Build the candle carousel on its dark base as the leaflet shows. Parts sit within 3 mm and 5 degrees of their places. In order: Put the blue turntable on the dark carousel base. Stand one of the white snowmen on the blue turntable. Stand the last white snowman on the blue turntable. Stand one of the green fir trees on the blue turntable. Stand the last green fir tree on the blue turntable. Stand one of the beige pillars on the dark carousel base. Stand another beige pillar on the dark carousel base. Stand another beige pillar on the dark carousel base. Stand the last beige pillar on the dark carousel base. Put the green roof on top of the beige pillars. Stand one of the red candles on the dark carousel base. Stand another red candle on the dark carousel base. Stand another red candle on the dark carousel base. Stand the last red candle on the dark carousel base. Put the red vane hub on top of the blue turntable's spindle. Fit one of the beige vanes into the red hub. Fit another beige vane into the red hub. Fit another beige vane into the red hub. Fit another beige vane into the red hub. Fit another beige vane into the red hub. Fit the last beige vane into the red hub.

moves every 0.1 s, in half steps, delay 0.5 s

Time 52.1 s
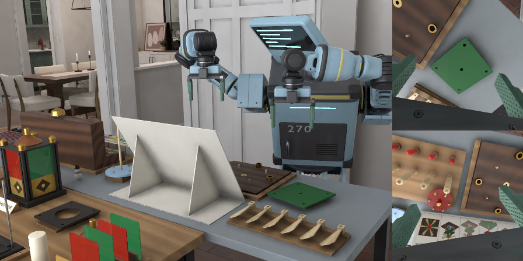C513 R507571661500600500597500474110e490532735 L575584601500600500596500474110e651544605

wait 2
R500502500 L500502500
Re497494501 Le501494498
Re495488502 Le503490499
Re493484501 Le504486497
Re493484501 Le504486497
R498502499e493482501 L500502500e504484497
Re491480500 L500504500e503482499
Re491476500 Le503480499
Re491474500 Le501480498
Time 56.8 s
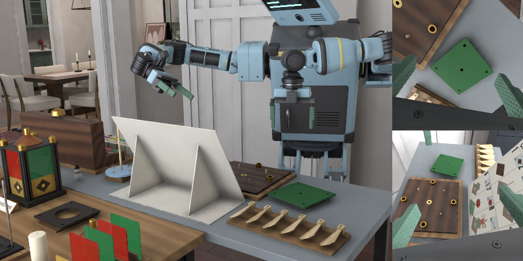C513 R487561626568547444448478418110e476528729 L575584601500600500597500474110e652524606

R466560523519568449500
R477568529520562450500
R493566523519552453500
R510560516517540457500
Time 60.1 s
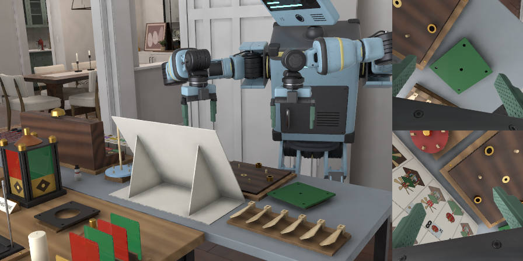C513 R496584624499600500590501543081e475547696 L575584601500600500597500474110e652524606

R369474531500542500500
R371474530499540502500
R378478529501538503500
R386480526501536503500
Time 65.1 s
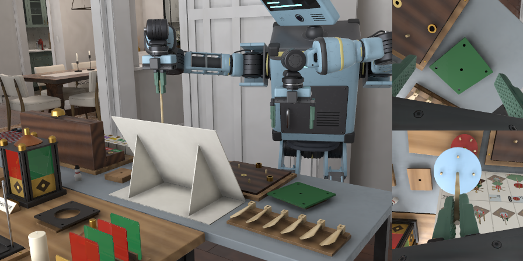C513 R474558634498600500594502465007e474536704 L575584601500600500597500474110e652524606

R621564482
R618572483500502496500
R611572484
R596572487501502498500
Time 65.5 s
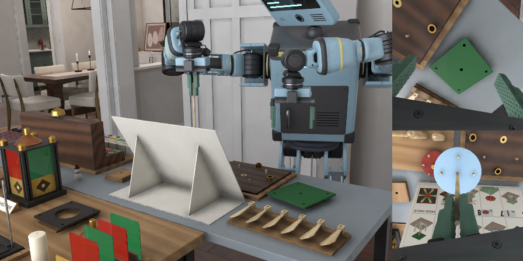C513 R499562630498600500593502464007e475536698 L575584601500600500597500474110e652524606

R572568489e520518456
R540554495
R514536498
R502518501
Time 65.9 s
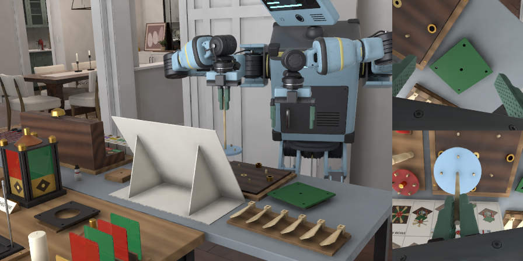C513 R525575626499600500593501462007e478539687 L575584601500600500597500474110e652524606

hold
hold
hold
hold
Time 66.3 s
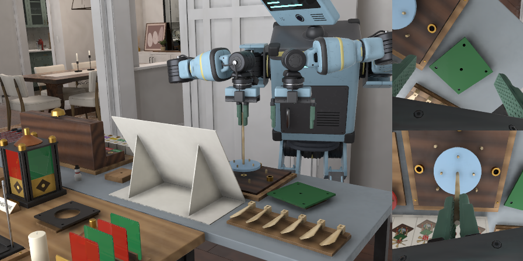C513 R538589624500600500592500462007e482544677 L575584601500600500597500474110e652524606

R498506499
R498510499
R500512500
R500510500
R500512500
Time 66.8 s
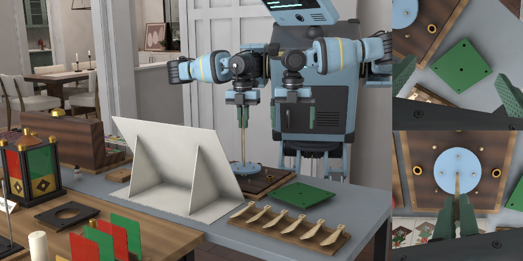C513 R538590624500600500592500462007e482544677 L575584601500600500597500474110e652524606

R500512500
R500512500
R500510500
hold
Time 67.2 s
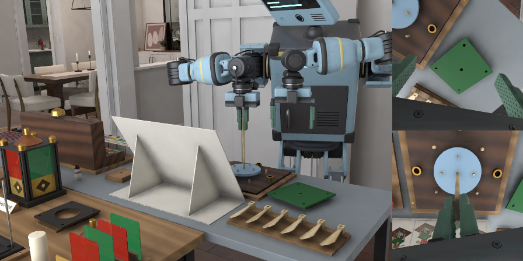C513 R537592624500600500592500462007e482545678 L575584601500600500597500474110e652524606

hold
R500502500500500500523
hold
hold
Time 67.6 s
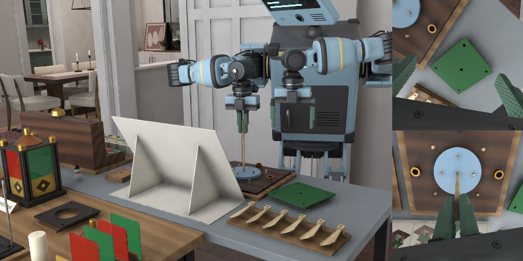C513 R537595624500600500592500462007e482546678 L575584601500600500597500474110e652524606

hold
hold
hold
R500484500500502500518
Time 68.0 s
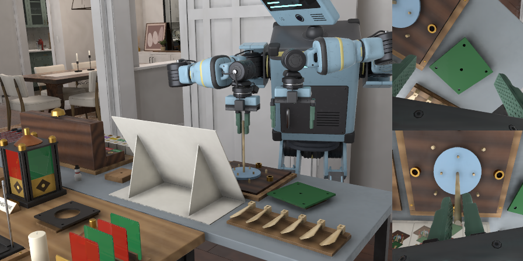C513 R537595624500600500592500462030e482546678 L575584601500600500597500474110e652524606

R501468498
R501448498
R499434502
R496426504
R488434514499500502500
R472456538498502504500
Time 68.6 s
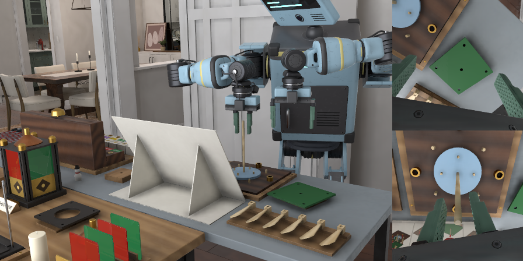C513 R537594624500600500592500461040e482546678 L575584601500600500597500474110e652524606

R453480564496504504500e466488577
R433494585493506505500
R424500599493506505500
R422500604493506505500
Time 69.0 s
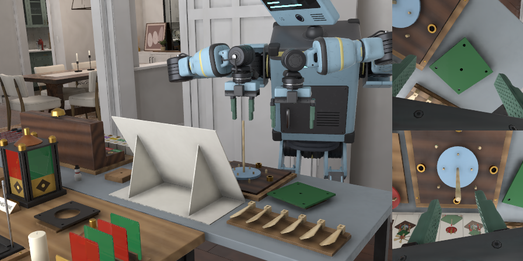C513 R537578625500600500592500461048e482539678 L575584601500600500597500474110e652524606

R423500605493506505500
R423500605493506505500
R422500604493506505500
R422500604493508505500
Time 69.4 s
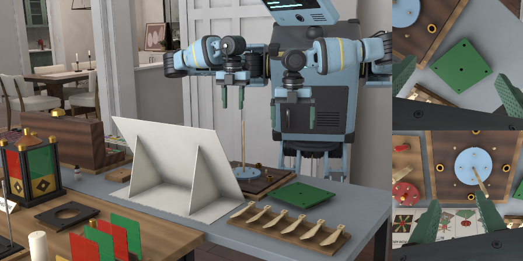C513 R525574640496600496591502458048e475539700 L575584601500600500597500474110e652524606

R421500606493508505500e565524662
R422506604492508507500e581534652
R422514602492506507500e593540636
R424530599493506505500e602540618
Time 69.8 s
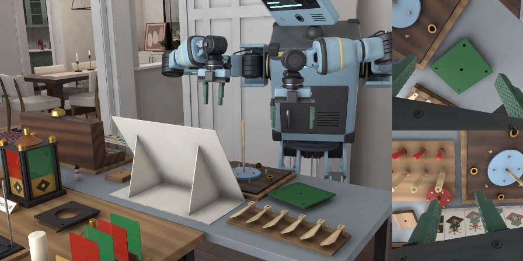C513 R511574660493599490589502454048e474541727 L575584601500600500597500474110e652524606

R428550596491508504500e609540599
R431566589490508506500e608540580
R441572578492506507500e594536558
R463552551496504504500e557524528
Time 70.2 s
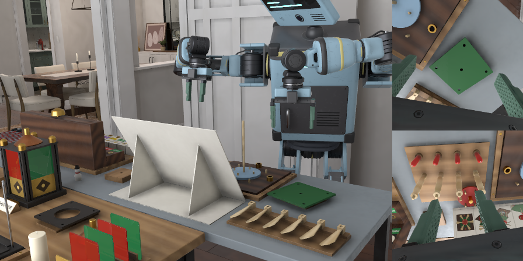C513 R493574682488598484586503450048e487546763 L575584601500600500597500474110e652524606

R483522521e522516509
R492508507e507504504
R495508506e505502503
R495506506
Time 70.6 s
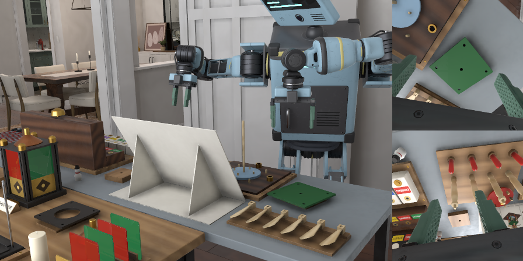C513 R476587705483596478583502445048e515557787 L575584601500600500597500474110e652524606

R496508507500502500500
R495506506
R495508506
R495508506497500501500
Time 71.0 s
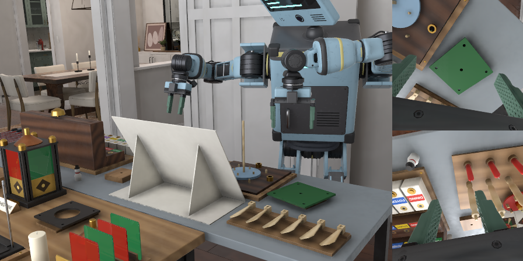C513 R472592710481595476583502444048e519559789 L575584601500600500597500474110e652524606

R494508508
R496508509
R495508506
R495508506
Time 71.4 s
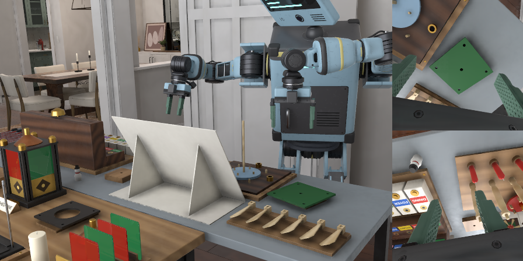C513 R471594712481595477582502443048e520559790 L575584601500600500597500474110e652524606

R495508506e506466510
R497508505e507400517
R497508505499500502500e504356509
R495506506e500344491
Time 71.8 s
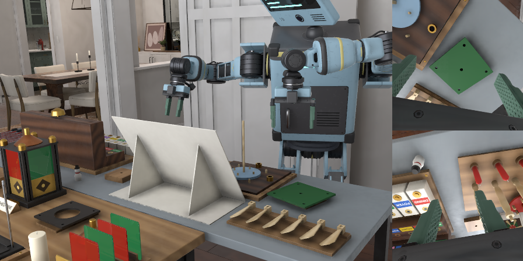C513 R470595714481595475582502443048e522560790 L575584601500600500597500474110e652524606

R492506507497502501500e496354476
R493506505e495384469
R495508506e494412468
R495508506e491426464
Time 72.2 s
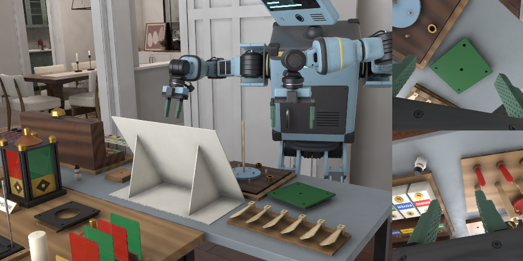C513 R469597715481595476582502443048e523542793 L575584601500600500597500474110e652524606

R493508510e490430462
R479530530496504503500e487458471
R456562556491506504500e487514500
R448578564491504504500e484554519
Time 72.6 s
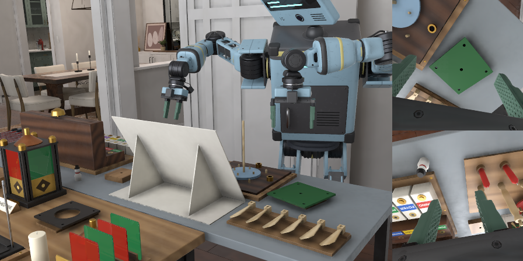C513 R468599716480595475582502442048e522516786 L575584601500600500597500474110e652525606

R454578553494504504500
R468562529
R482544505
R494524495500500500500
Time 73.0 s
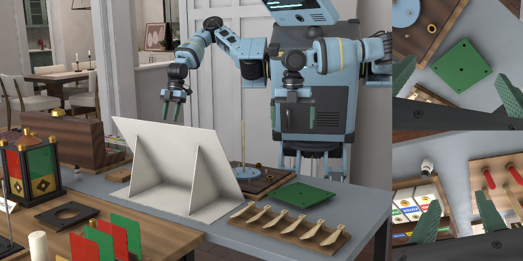C513 R466602720479594474581502441048e520506781 L575584601500600500597500474110e652524606

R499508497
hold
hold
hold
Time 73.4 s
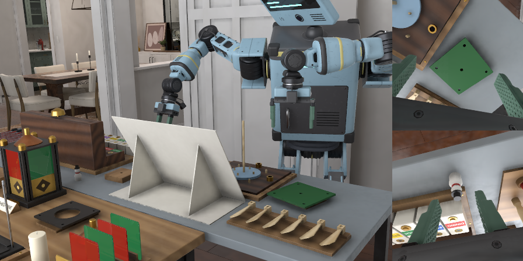C513 R456618731476592470579501439048e516518784 L575584601500600500597500474110e652524606

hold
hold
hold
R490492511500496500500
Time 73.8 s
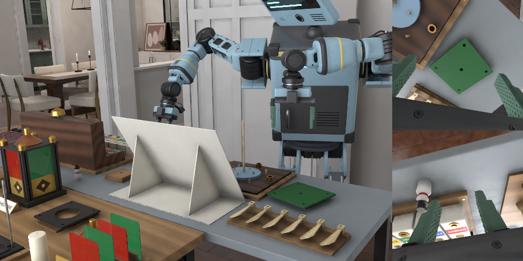C513 R455621730476592470579501439048e513519783 L575584601500600500597500474110e652524606

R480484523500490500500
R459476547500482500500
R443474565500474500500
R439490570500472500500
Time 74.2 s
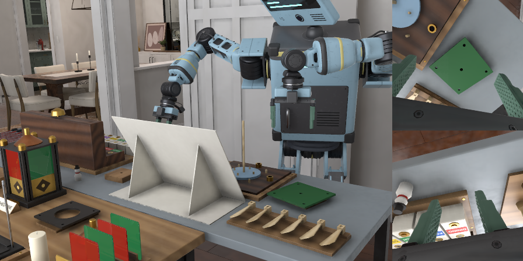C513 R455621730476592470579501439048e513519783 L575584601500600500597500474110e652524606

R441510560500474500500
R457524532500482500500
R477528506
R492520498502498501500
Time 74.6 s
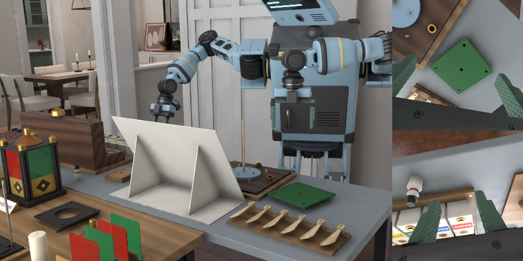C513 R450618735478592468584501445048e517524787 L575584601500600500597500474110e652524606

hold
hold
hold
R498514495
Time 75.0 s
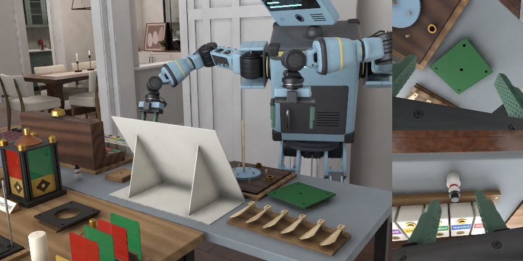C513 R438620747485592464592500461048e513538787 L575584601500600500597500474110e652524606

R495530488
R491544482
R489550481
R493546483
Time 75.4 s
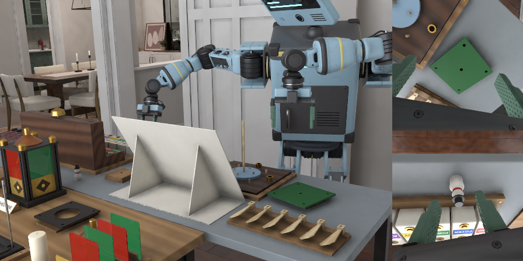C513 R437621747485592465592500462048e513538787 L575584601500600500597500474110e652524606

R495536487
R496518494
hold
hold
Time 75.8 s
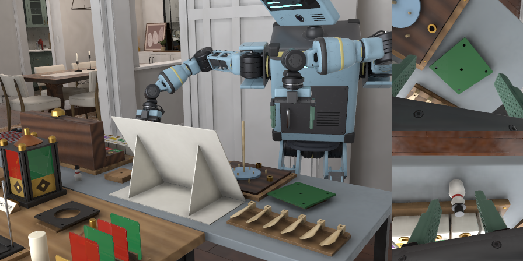C513 R436630744485592465592500462048e509543785 L575584601500600500597500474110e652524606

R500500500500500500460
R500500500500500500460
R500500500500500500460
R501500498500500500468
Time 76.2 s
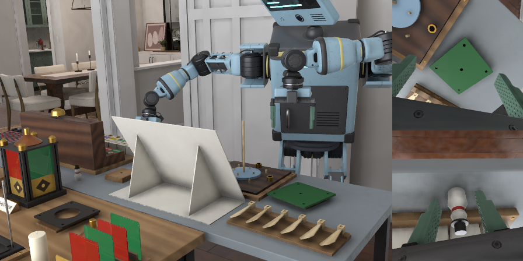C513 R435635742485592465592501462048e507546783 L575584601500600500597500474110e652524606

hold
hold
R500498500
R500486500
R500468500
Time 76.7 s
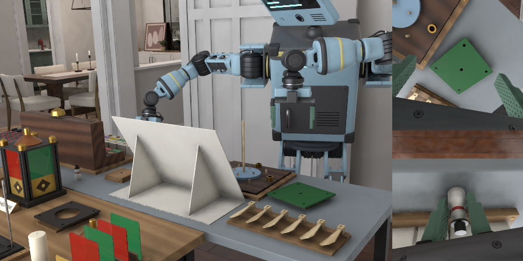C513 R435635742485592465592501462025e507546783 L575584601500600500597500474110e652524606

R502444501
R504428496500498500500
R520426474500488500500
R538432450500478500500
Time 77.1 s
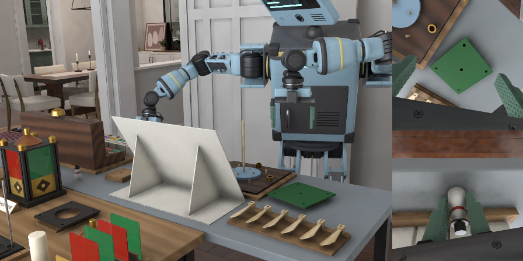C513 R435634742485592465592501462024e507545783 L575584601500600500597500474110e652524606

R556434427500468500500
R569434411498460499500
R572434404498458499500
R572434404498458499500
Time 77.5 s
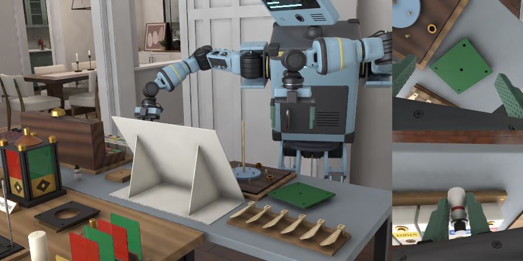C513 R437620740486592465594501465024e510537785 L575584601500600500597500474110e652524606

R575440403501456498500
R578448400501456498500
R580462397498456499500
R582474393498456499500
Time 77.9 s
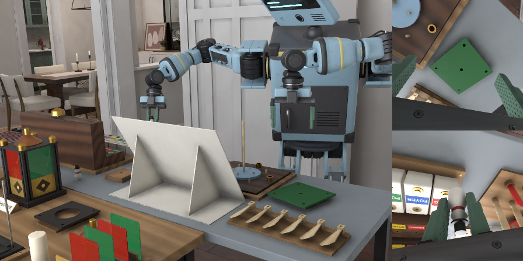C513 R450605722496592462600501491024e512529785 L575584601500600500597500474110e652524606

R582488393498458499500
R583496392498458499500e433518442
R582500393500458500500e427526430
R582502393500458500500e425530413
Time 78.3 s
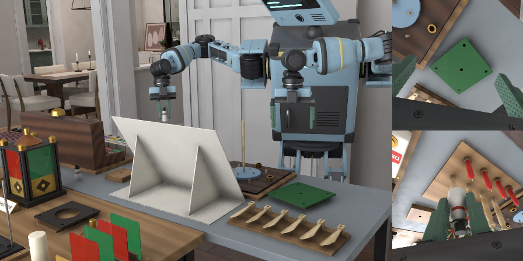C513 R465595703507593463598501520024e509526782 L575584601500600500597500474110e652524606

R584504394498458499500e426540401
R584506394498458499500
R581514395500458500500
R580526397500458500500
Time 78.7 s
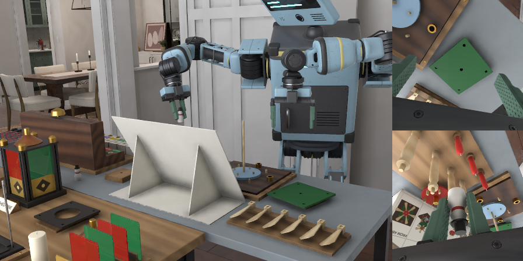C513 R485592677520593468584501554024e493528768 L575584601500600500597500474110e652524606

R579534399500458500500
R578542400500458500500
R578546400498458499500
R575546403498458499500e516552356
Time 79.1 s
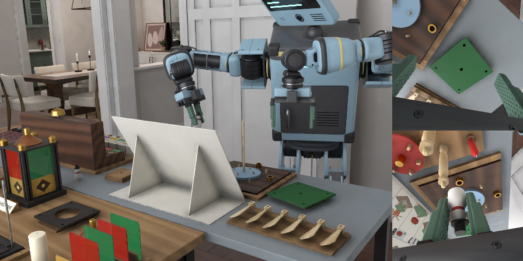C513 R501593656529592474566501575024e481535751 L575584601500600500597500474110e652524606

R566546417500464500500e525544378
R553546433499472502500e529540405
R533560461499482502500e523534444
R513570482e513528478
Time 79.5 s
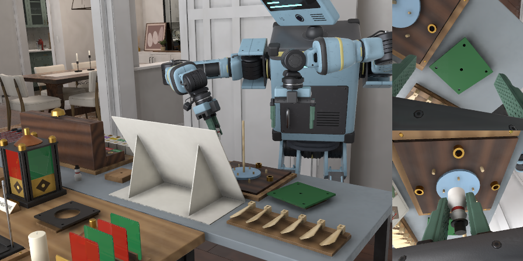C513 R518601634535592485539500592024e473549719 L575584601500600500597500474110e652524606

R503560495498498499500
R500542500
R499520502
hold
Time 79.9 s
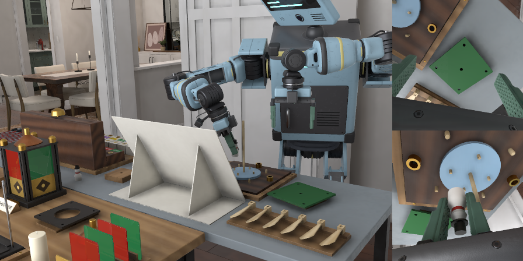C513 R532612618538592495514500599024e478560693 L575584601500600500597500474110e652524606

hold
R500500500
hold
hold
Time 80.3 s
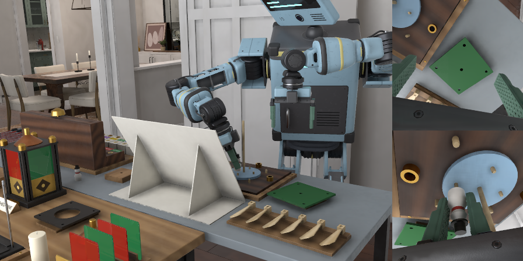C513 R532624617538592495512500599024e480565690 L575584601500600500597500474110e652524606

R500504500
R500508500501502498500
R500510500
R500510500
R500510500
R500510500
R500508500
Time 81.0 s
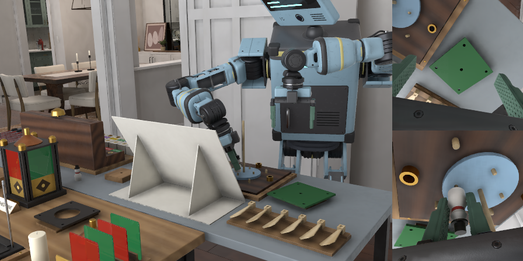C513 R532625617538592495513500599024e480566690 L575584601500600500597500474110e652524606

R500506500
hold
hold
hold
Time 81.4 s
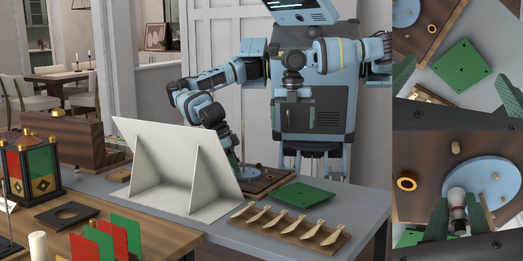C513 R532626617539592495513500599024e480566690 L575584601500600500597500474110e652524606

R500500500500500500512
hold
hold
hold
hold
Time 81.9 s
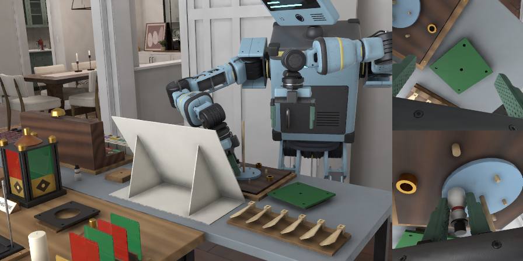C513 R532627617539592495513500599024e481567690 L575584601500600500597500474110e652524606

hold
R495486502500500500512 L509496500493500501500
R487470503 L521490497485500504500
R479448503 L541482494474500507500
R471436504500502500500 L562474493463500511500
R463434502506512501500 L578462492451500514500
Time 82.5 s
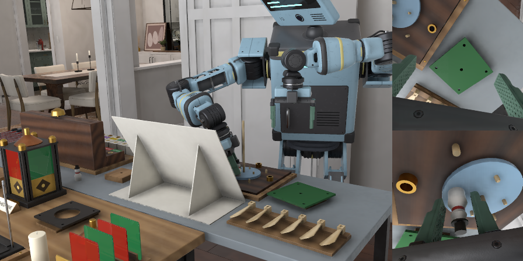C513 R532628617539592495513500599036e481567690 L575584601500600500597500474110e652524606

R454438502513526502500 L589458491444500514500
R442446500521550506500 L583460494446500514500
R428454498530574511500e493466505 L571466497454500511500
R419456496532586512500 L549474495468500506500
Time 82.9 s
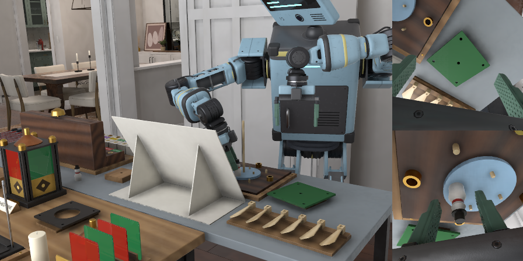C513 R529619617538592495514500599048e479563692 L582581600496599485597500474110e663517605

R415454496532592512500 L529484496480500504500
R414454498531594513500 L514494498
R414454498529594514500 L504498500497500501500
R416452498524594514500
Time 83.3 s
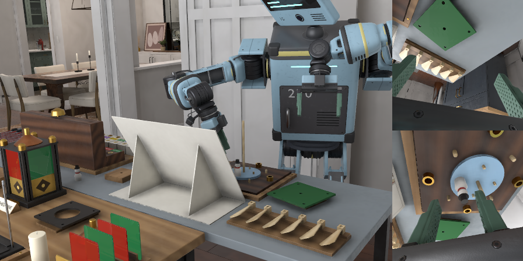C513 R518607617534594495541490591048e477556694 L600573598486584448597500474110e681506608

R417452497521596517500e500472491
R415452496518596518500e502470487 L500500500e498494504
R415452496514596516500e504474484
R417452497512598517500e506476483
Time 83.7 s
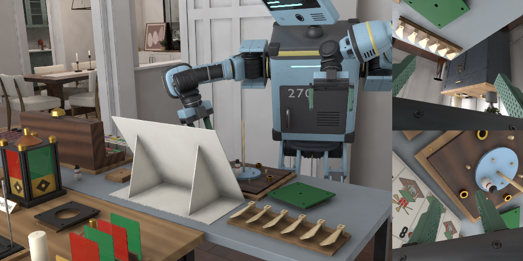C513 R499596617522597498590480539048e476551693 L606569598483576437597500474110e685505609

R416454498511598519500e508476479
R415452496506596519500
R415454496504596520500
R415450496498598521500
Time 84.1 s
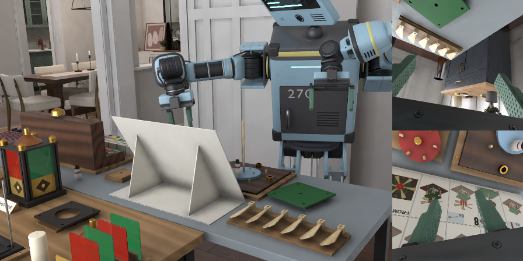C513 R480586616510599501594491467048e477545691 L606569598483576437597500474110e685504610

R417452497496596522500
R426458497495584520500
R436464498496570518500
R454474497496550513500
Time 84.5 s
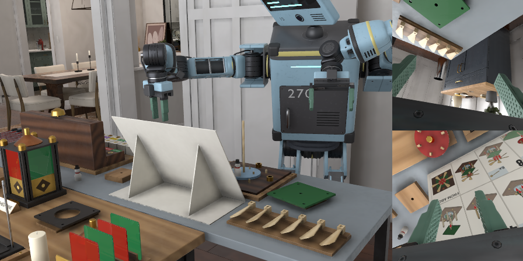C513 R464577615500600504555503417048e478541687 L606570598483576437597500474110e684504610

R472484497496532509500
R486494497497514505500
hold
hold
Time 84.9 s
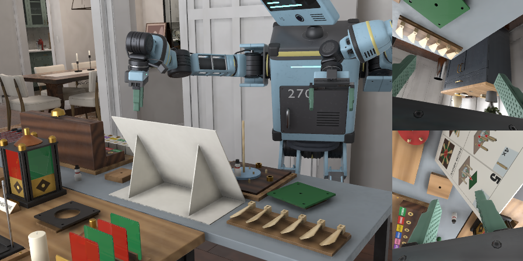C513 R445565615487599506481504402048e483534677 L606569598483576437597500474110e684504610

R500500500500500500500
hold
hold
hold
